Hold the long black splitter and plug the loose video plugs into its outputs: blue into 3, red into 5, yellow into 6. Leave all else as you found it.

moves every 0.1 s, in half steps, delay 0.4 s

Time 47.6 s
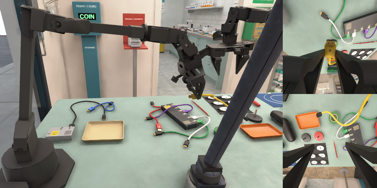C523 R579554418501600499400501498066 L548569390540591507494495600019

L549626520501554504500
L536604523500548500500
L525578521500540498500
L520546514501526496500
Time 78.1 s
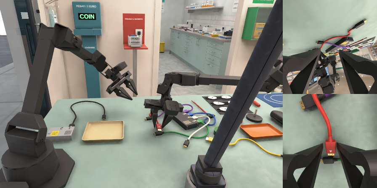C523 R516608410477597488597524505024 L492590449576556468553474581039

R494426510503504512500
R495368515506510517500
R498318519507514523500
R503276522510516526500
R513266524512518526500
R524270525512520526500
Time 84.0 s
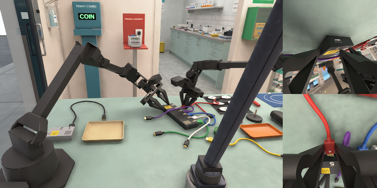C523 R551606454470595493533503406019 L530603450575558469555471578041

hold
R487474497503498505500
R483490496
R481494496503496503500
R480496494
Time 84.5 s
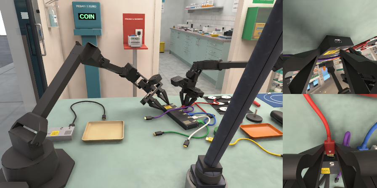C523 R551606454470595493533503406019 L530603450575558469555471578041

hold
R486494493500498502500
hold
hold
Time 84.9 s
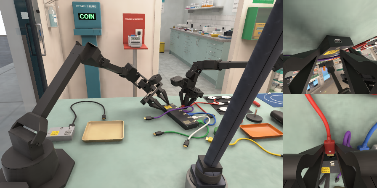C523 R550606454469595493533504406019 L530603450575558469555471578041

hold
R485494487498498502500
R481496480496498501500
hold
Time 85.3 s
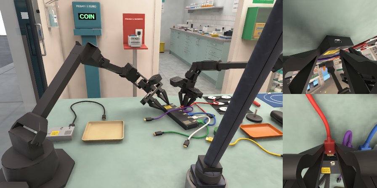C523 R550607454469595493534504406019 L530603450575558469555471578041

R481496480
hold
hold
hold
hold
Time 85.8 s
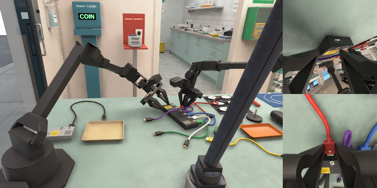C523 R549607453470595493534503406019 L530603450575558469555471578041

hold
hold
hold
R480496482
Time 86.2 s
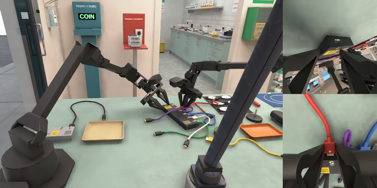C523 R549607453470595492534503406019 L530603450575558469555471578041

R475498479496500501500
hold
R477498480
hold
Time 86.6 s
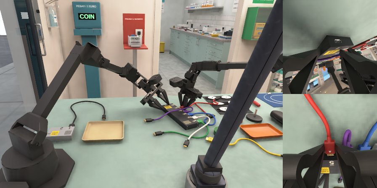C523 R549607453470595492534503406019 L530603450575558469555471578041

hold
hold
hold
hold
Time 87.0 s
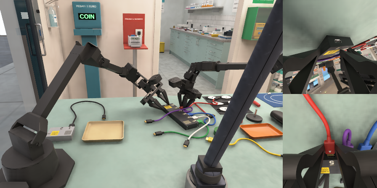C523 R549607452470595492533502406019 L530603450575558469555471578041

hold
hold
hold
hold
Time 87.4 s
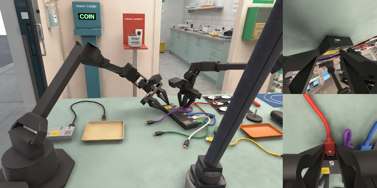C523 R548608452470595492533502406019 L530603450575558469555471578041

R481494480
R480496476
hold
R480496476
R478494476
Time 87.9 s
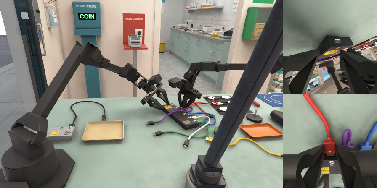C523 R548608452470595492533502406019 L530603450575558469555471578041

R478492474
R473490471497498505500
R469488470
R469488470
